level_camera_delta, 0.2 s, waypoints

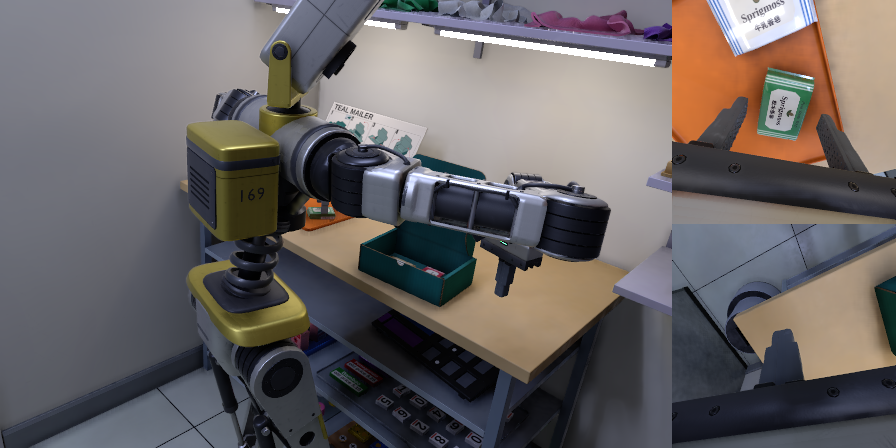R 367 528 945, 0 100 0, -54 0 84, 0. L 5 616 1554, 0 100 0, 17 0 -99, 76. Base. Camera 660, 3 40 92, 100 -8 0

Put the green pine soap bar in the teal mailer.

R501500500 L500517500499499500500
